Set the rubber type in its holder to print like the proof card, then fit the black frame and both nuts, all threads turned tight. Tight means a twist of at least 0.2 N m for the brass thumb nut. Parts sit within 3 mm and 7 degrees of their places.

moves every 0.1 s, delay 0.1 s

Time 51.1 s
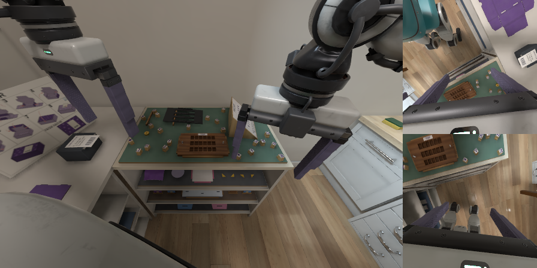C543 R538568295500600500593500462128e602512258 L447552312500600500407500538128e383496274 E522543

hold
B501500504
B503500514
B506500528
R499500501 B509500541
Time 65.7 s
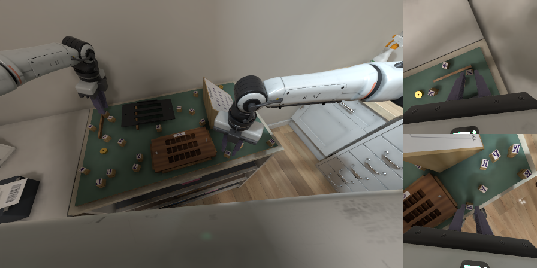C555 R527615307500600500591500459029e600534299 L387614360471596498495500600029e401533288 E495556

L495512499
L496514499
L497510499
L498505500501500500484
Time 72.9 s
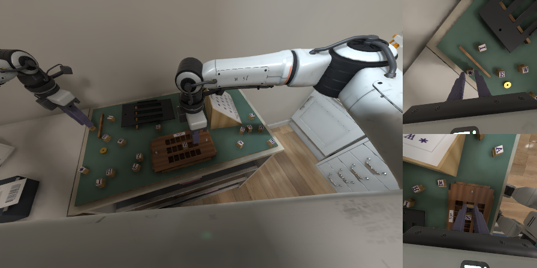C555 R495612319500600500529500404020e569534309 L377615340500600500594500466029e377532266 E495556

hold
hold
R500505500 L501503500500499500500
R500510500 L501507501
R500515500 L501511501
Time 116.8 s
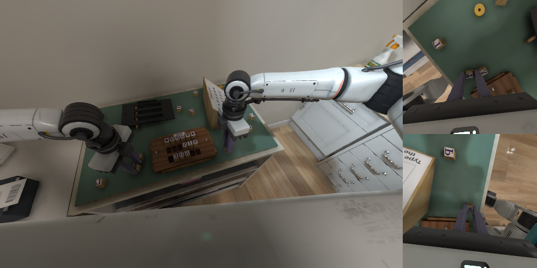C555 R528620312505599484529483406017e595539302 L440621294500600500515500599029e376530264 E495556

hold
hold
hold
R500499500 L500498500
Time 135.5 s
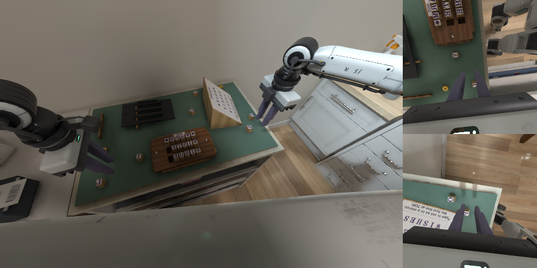C555 R564609339500600500530500404029e617535286 L426603287503600501529500404029e366527239 E495556

L446512505
L463515505
L480514503
L491509501
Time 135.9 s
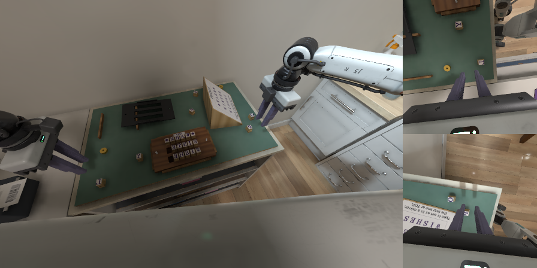C555 R564609339500600500530500404029e617535286 L403607289501600500529500404029e364532225 E495556

hold
hold
hold
hold
L500500501
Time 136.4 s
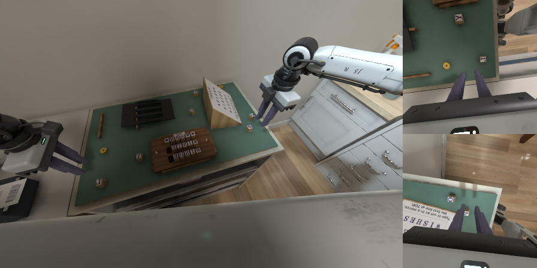C555 R564609339500600500530500404029e617535286 L401609289500600500529500404029e364532224 E495556

R501500500 L501500501 B500500501
R502500500500501500500 L501500501 B500500503
R502500499 L501500501 B500500505
R502500499 L501500502500501500500 B500500506
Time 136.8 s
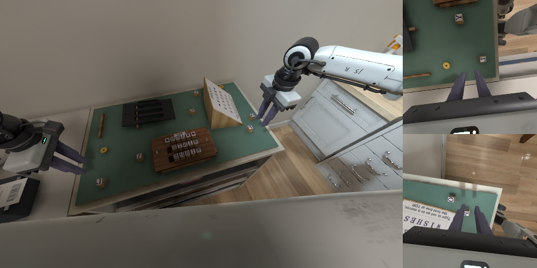C555 R564609339500600500529500404029e617535286 L401609290500600500529500404029e364532225 E495556

R503500498 L502500503 B500500507
R505500497500501500500 L503500504500501500500 B500500508
R506500497500502500500 L504500505500502500500 B500500509
R507500497500502500500 L505500506 B500500511
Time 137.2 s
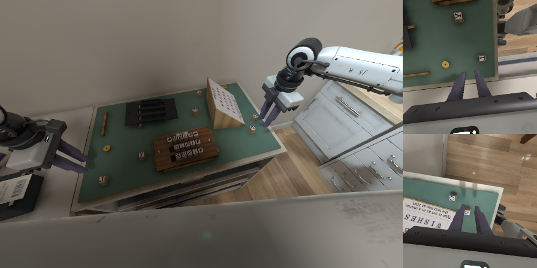C555 R566609338500600500528500404029e618535284 L402609291500600500528500404029e364532227 E495556

R508500496500502500500 L505500506500502500500 B500500512
R509500495500502500500 L506500507500502500500 B500500513
R510500494500502500500 L507500508500502500500e502494513 B500500515
R511500494500502500500 L507500509500503500500e503493514 B500500516
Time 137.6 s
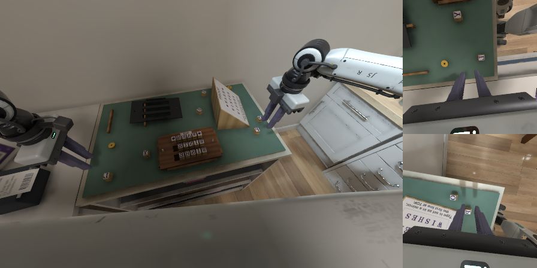C555 R570609336500600500525500403029e621535281 L405610294500600500525500403029e364531232 E495556

R512500493500503500500 L508500510500503500500e502495514 B500500517
R513500492500504500500 L509499510500503500500e503496515 B500500518
R514500492500504500500 L510500511500503500500e504493517 B500500519
R514501491500503500500 L510500512500503500500e504495517 B500500519
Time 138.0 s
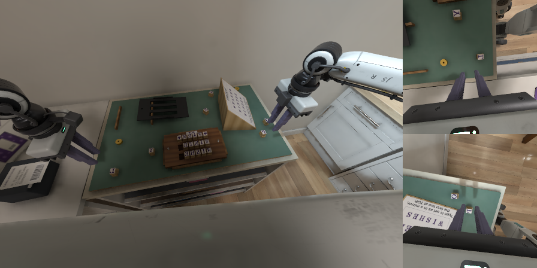C555 R575610333500600501520500402029e625535276 L409610298500600500520500402029e366529238 E495556

R515500491500503500500 L511500512500504500500e504496516 B500500520
R516500490499504500500 L512500512500504500500 B500500521
R516500489499504500500 L512500512500504500500 B500500522
R516500488500504500500 L513500512500504500500 B500500523
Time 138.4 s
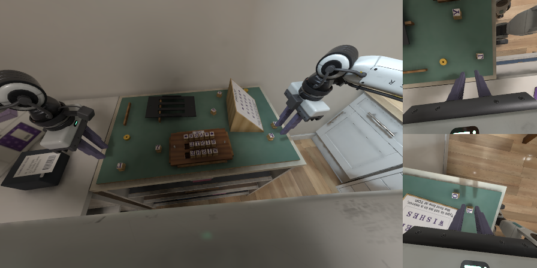C555 R582610328500600500514500401029e629534270 L414609304500600500515500401029e368526247 E495556

R516500488500504500500 L514500513500504500500 B500500523
R517500487500504500500 L514500513500505500500 B500500523
R517500486500505500500 L515500513501505500500 B500500523
R517500486500505500500 L516500513501504499500 B500500524
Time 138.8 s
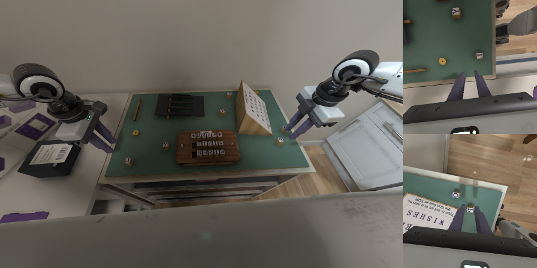C555 R589610323500600500508500400029e633534262 L420610309499600500508500400029e371525255 E495556

R517500486500505500500 L515500513500504499500 B500500524
R517500485500505500500 L516500513500505500500 B500500524
R517500484499504500500 L517500513500505500500 B500500525
R517500484499504500500 L517500512500505500500 B500500525
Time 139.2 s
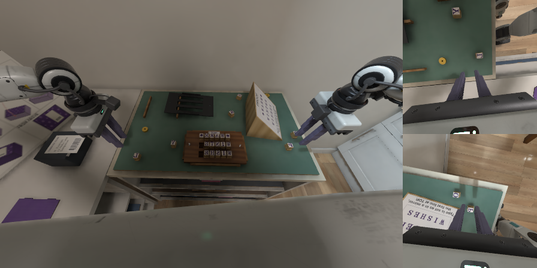C555 R597609316500600501500501400029e637534252 L427610315500600500501500400029e376524263 E495556

R516500484500505500500 L517500512500505500500e513496518 B500500524
R516500484500505500500 L518500512500505500500e513496517 B500500523
R516500483500505500500 L518499512501505500500e513498516 B500500523
R515500483500505500500 L517500511501504500500e512500514 B500500523
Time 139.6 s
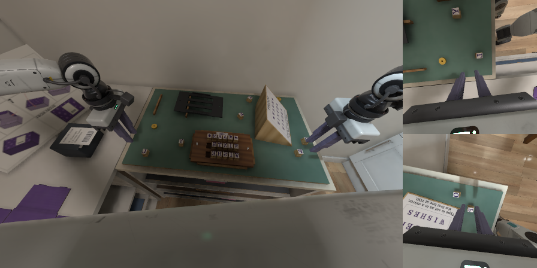C555 R604610309500600500493500400029e639533243 L435610321500600500493500400029e382523271 E495556

R515500483500505500500 L517500510500504500500e513498514 B500500523
R514500483499504500500 L517500510500505500500 B500500523
R514500483499504500500 L517499510500505500500 B500500522
R513500483500504500500 L518500509500504499500 B500500521
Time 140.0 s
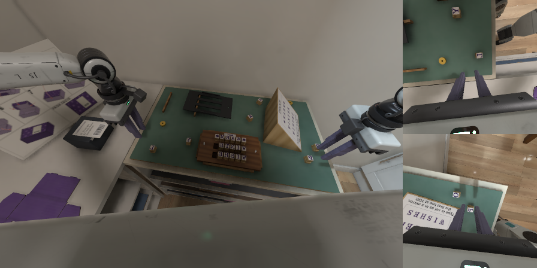C555 R610609301500600500486500401029e639533232 L442609325499600500486500401029e388522278 E495556

R513500484500504500500e500501479 L517500509500504499500 B500500520
R512500484500505500500e500502480 L516500508500504500500 B500500519
R511500484500505500500e498500481 L516500507500504500500 B500500518
R511500484500504500500e498500481 L516500507501504500500 B500500517
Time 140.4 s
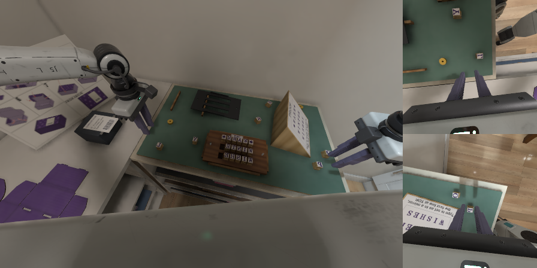C555 R616609294500600500479500402029e639532223 L450609329500600499480499402029e394522283 E495556

R510500485500503500500 L515500506501504500500 B500500516
R509500486500503500500 L514500506500504500500 B500500515
R508500487499503500500 L513500506500503500500 B500500514
R507500488499503500500 L512500505500503500500 B500500513
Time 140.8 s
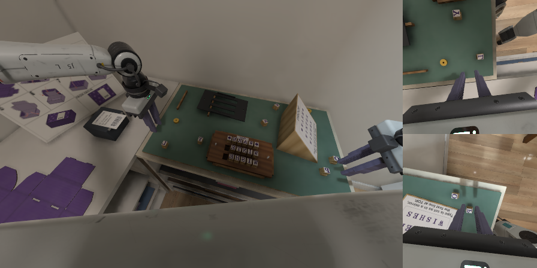C555 R620609288500600501474500403029e638532215 L456609332500600500474500403029e399523287 E495556

R507500489500503500500 L511500504500503500500 B500500511
R506500489500503500500 L510500503500502500500 B500500510
R506500490 L509500503500502500500 B500500509
R505500492500502500500 L509500503500502500500 B500500508
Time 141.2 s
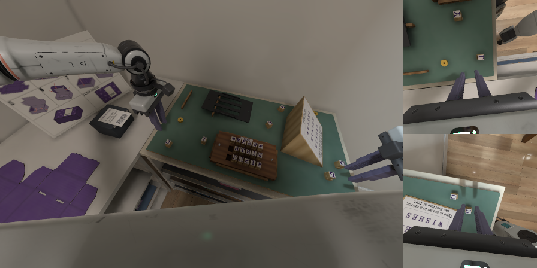C555 R623609283500600500470500405029e636532209 L461609333500600500471500404029e403523289 E495556

R504500493 L508500503500502500500 B500500506
R504500493500502500500 L506500502 B500500505
R503500494e498503494 L505500502500501500500 B500500503
R502500496 L504500502501501500500 B500500502
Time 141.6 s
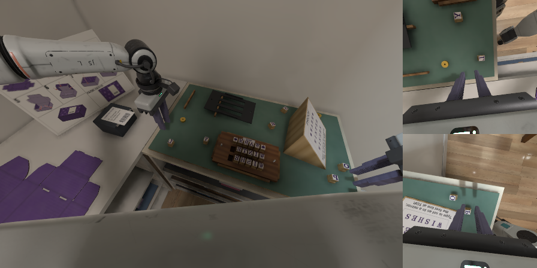C555 R625609280500600500468500405029e635531206 L464609334500600500468500405029e406523291 E495556

R502500497500501500500 L503500501
R501500497 L502500500500501500500
R501500498 L502500501
hold
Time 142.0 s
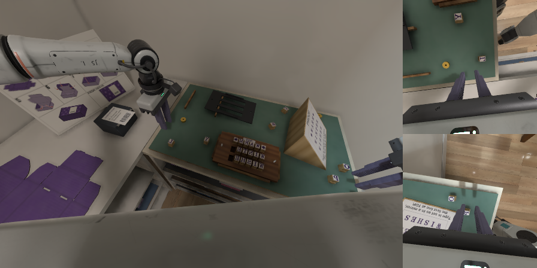C555 R626609278500600500467500406029e634532204 L465609335500600500467500406029e407524291 E495556

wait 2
E496500
E477499
E448498
E423497
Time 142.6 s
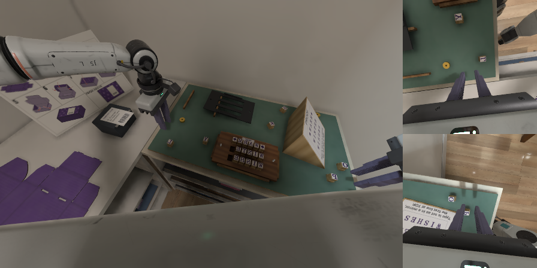C555 R625609281500600500469500405029e635532207 L463609334500600500469500405029e406524289 E494556

E416497
E431497
hold
hold
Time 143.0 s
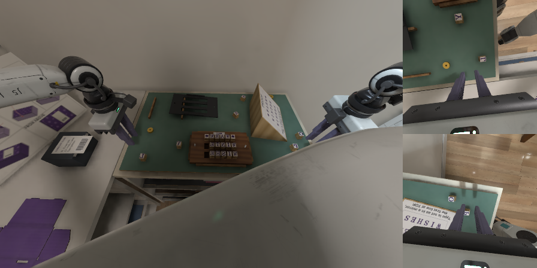C555 R602610318500600500501500400029e636532251 L432610316500600500501500400029e393524255 E475555

hold
hold
hold
hold
hold
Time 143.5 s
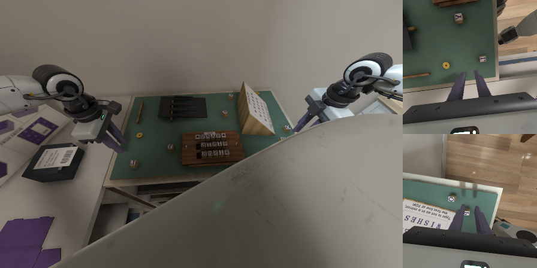C554 R596610324500600500508500400029e634532260 L427610312500600500508500400029e391524248 E472555

R500493500
R497485500
R486473499500498500500
R472462498500495500500
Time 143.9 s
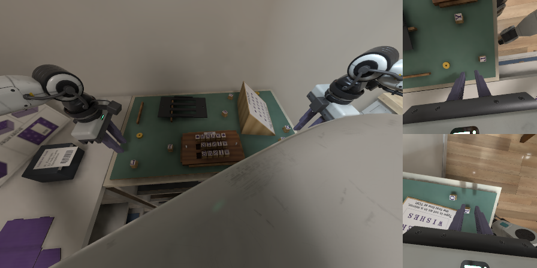C554 R595605324500600500508500400029e634532260 L427610312500600500508500400029e391524248 E472555

R454460497500492500500e497503532
R440464496500490500500e492504550
R433476497499489500500
R430490498499489500500
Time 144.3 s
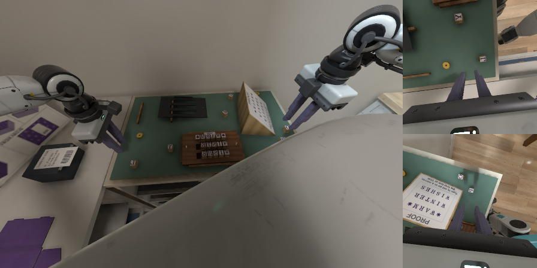C554 R574589323500600501521501402029e632533273 L427610312500600500508500400029e391524248 E472555

R429498502499489500500
R432502510500489501500
R440511526500489501500
R451522543500488501500
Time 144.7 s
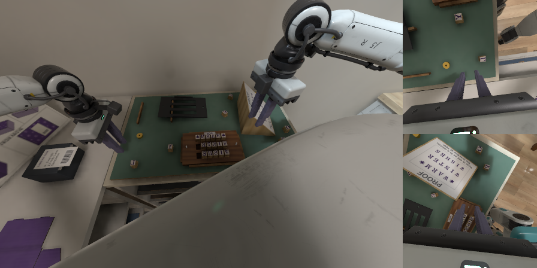C554 R544588326500600500537500407029e618532303 L427610312500600500508500400029e391524248 E472555

R467533557500488501500
R482541565501489501500e472508522
R491545565501490501500e475509517
R496543558501491500500
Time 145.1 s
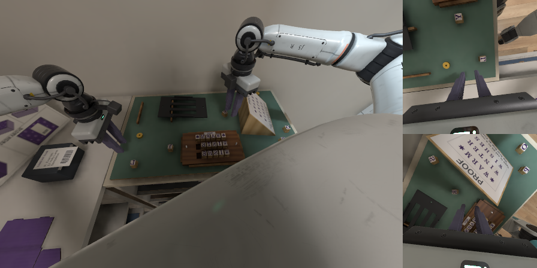C554 R531603351500600499552499415029e601535320 L427610312500600500508500400029e391524248 E472555

R499533539502494500500
R501521522502496500500
R502510510
hold
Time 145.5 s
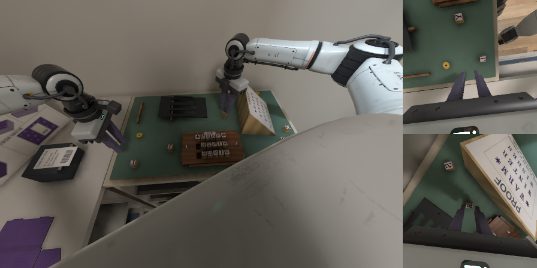C554 R530615365501600499559499420029e592539325 L427609312500600500508500400029e391524248 E472555

R501501501
hold
hold
hold
R501504500
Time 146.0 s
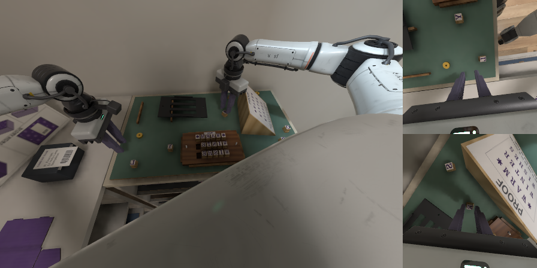C554 R530615365500600500559500420029e592540325 L427610312500600500508500400029e391524248 E472555

R501508500
R500511500
R499512500
R500509500
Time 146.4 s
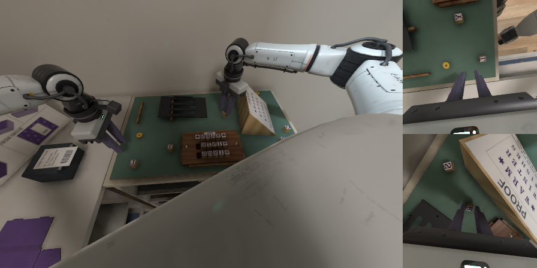C554 R530618365500600500559499420029e592541325 L427610312500600500508500400029e391524248 E472555

R501505500500500501484
R500502500
hold
hold
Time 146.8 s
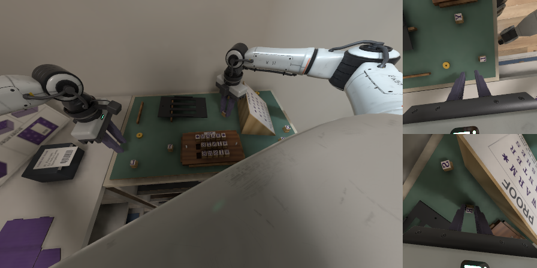C554 R530621365500600500559500420020e592542324 L427610312500600500508500400029e391524248 E472555

R500499500
R499493499
R497485496500502500504
R488477484500506500500
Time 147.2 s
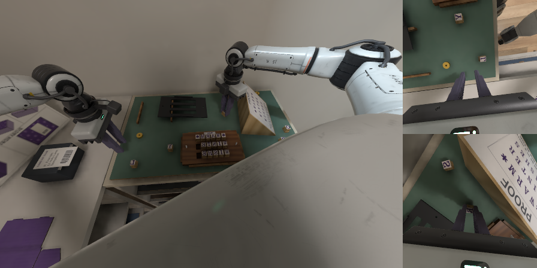C554 R530619365499600500559500419020e593541324 L427610312500600500508500400029e391524248 E472555

R479474469500510499500
R469483455500515499500
R463494446499519500500
R460500442499520500500
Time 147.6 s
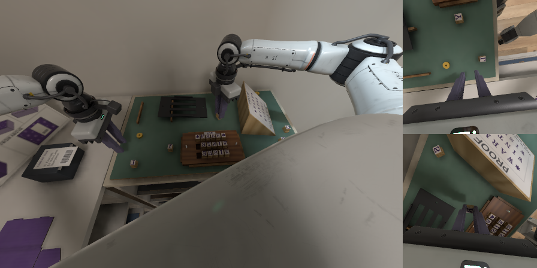C554 R519611349500600501543500410020e591539325 L427610312500600500508500400029e391524248 E472555

R460501442499520500500e473504511
R463501446499519501500e467502511
R468501452499517501500e468504509
R478503468499512500500
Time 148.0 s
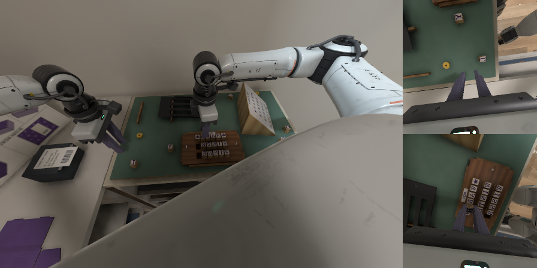C554 R503611325500600500516500401020e579540330 L427610312500600500508500400029e391524248 E472555

R488505483500506500500
R496505494
R499502499500501501500
hold
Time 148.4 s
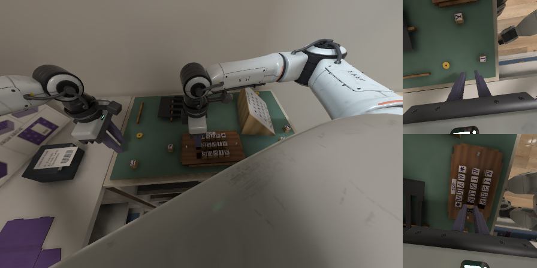C554 R498613318500600500508500400020e572543331 L427610312500600500508500400029e391524248 E472555

hold
hold
R501504500
R502510499
R501515499
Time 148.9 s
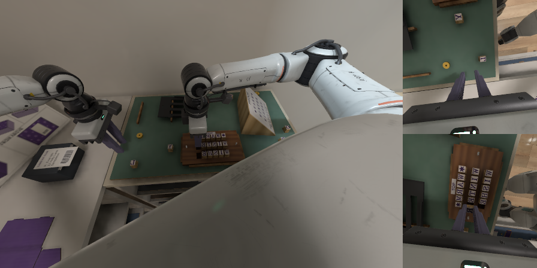C554 R498613318500600500507500400020e572543331 L427610312500600500508500400029e391524248 E472555

R500517500
R500513500
R500507500500500500510
R500503500500500500509
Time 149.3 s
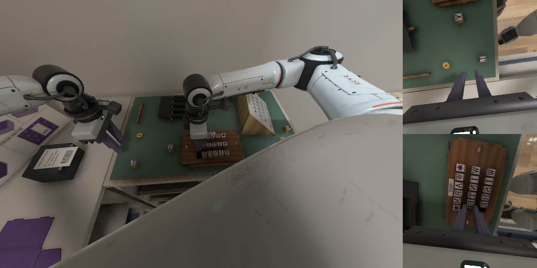C554 R498620318500600500507500400020e572546331 L427610312500600500508500400029e391524248 E472555

hold
hold
R500499500
R501493500
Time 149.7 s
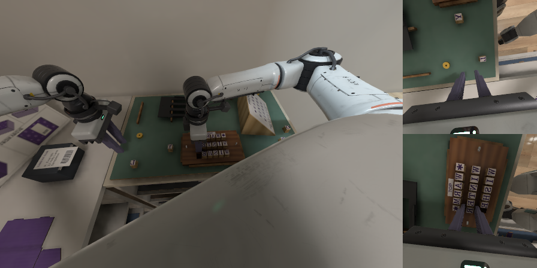C554 R498620318500600500507500400029e572547331 L427610312500600500508500400029e391524248 E472555

R504485501
R516473501
R530464502
R548468503
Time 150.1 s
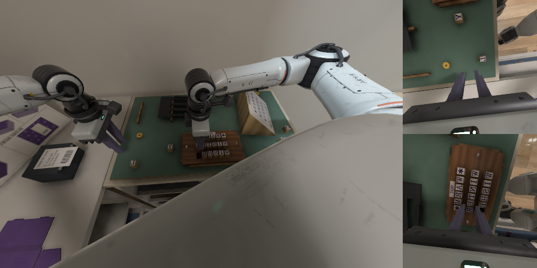C554 R501614318500600500507500400029e576544330 L427610312500600500508500400029e391524248 E472555

R562479504
R568490504
R569497504
R570500504
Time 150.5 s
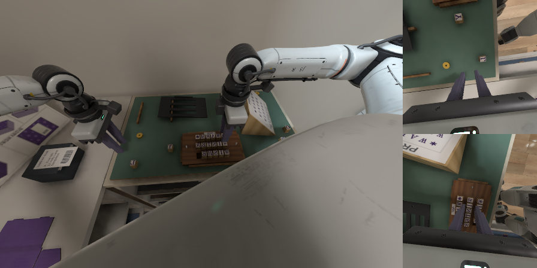C554 R526603320499600501507501400029e602537319 L427610312500600500508500400029e391524248 E472555

R570501504
R569500504
R570500504e533490434
R570500504e523493436
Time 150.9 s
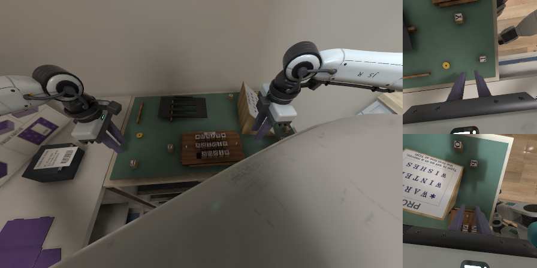C554 R556603322499600500507500400029e626532291 L427610312500600500508500400029e391524248 E472555

R568502504e514493444
R563506504e508492454
R555511503e503495468
R537514502e501498483
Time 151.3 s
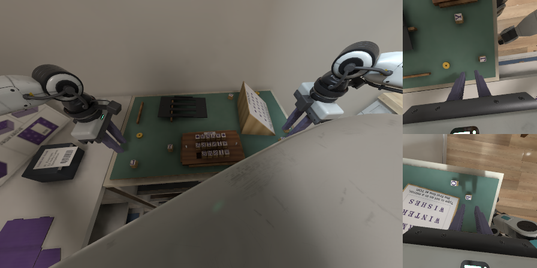C554 R586604323499600500507500400029e634528265 L427609312500600500508500400029e391524248 E472555

R519513502
R507509501
hold
hold
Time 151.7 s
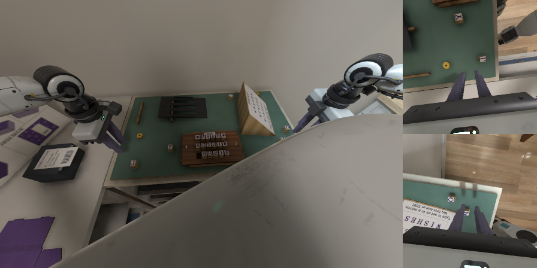C554 R597610324499600500507500400029e634528260 L427610312500600500508500400029e391524248 E472555

hold
hold
R499492500500500500497
R496483500
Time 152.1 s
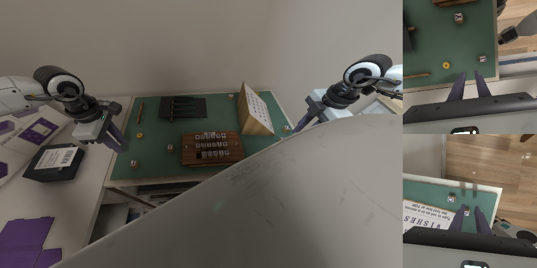C554 R597610324500600500507500400029e634528260 L427610312500600500508500400029e391524248 E472555

R484471499500502500500
R469461499500505501500
R450459500500508502500e496508532
R435464502501510502500
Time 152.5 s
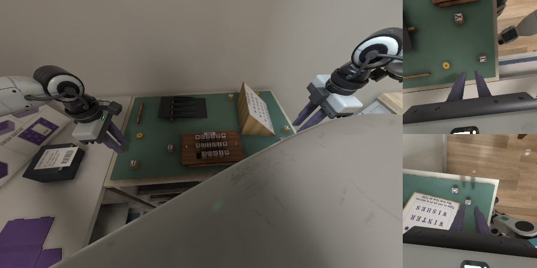C554 R587596324499600501502501400026e634528262 L427610312500600500508500400029e391524248 E472555

R429478508501511502500
R429491514500511503500
R432498524500511504500
R437500535501511504500
